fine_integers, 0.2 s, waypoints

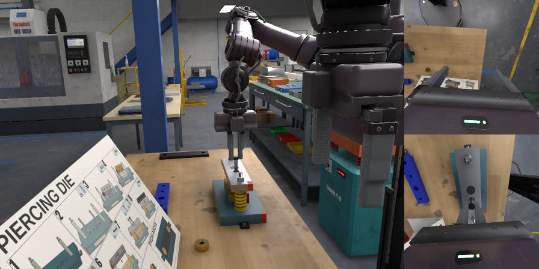R 382 -85 158, 0 0 -100, -100 0 0, 14. L 337 408 296, 0 -1 -100, 3 100 -1, 110. Base. Camera 508 730 431, -4 -97 -25, -100 5 -4
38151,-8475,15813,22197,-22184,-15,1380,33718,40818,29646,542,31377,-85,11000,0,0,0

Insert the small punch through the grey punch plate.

38106,-8530,15363,22213,-22194,-19,0,33703,40813,29649,540,31373,-86,11000,11,0,-2
